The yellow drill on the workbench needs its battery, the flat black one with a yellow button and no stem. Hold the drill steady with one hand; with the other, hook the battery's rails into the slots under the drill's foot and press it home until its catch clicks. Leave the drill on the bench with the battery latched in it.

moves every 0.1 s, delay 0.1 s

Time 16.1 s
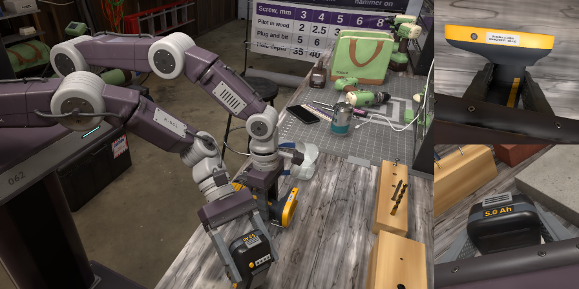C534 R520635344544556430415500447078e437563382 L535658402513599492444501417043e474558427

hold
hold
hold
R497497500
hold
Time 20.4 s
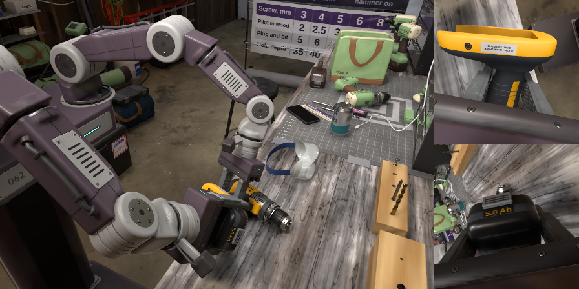C534 R509620357553558561463581455078e426544338 L505647395470591472443507582043e474550431

R491505505517491499500
R491504505517490498500
R490504505517491498500
R491502504513493499500
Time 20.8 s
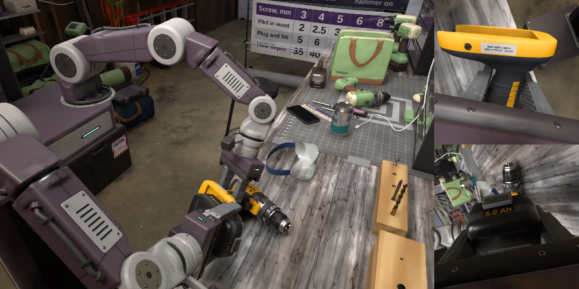C534 R505624360542538583470592473078e428566332 L505647395469591473447507585043e474551431

hold
R497497501
hold
hold
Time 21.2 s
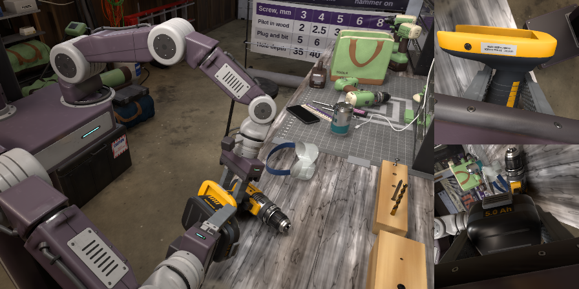C534 R504624360540533586472593477078e428573331 L505647395469591473447507585043e474551431

hold
hold
R497497501
R497497502
hold
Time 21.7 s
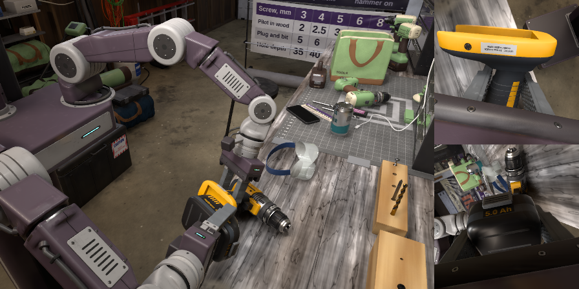C534 R504624360540533585472593477078e428572332 L505647395469591473447507585043e474551431

hold
hold
R501504511500500501500
R505510520500499502500
R506512523500499502500
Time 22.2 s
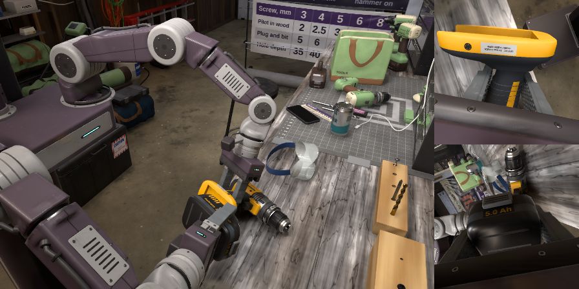C534 R506627364539534586471593477078e429575334 L505647395469591473447507584043e474551431

R505509519
R502505514
R499502509
R495501508
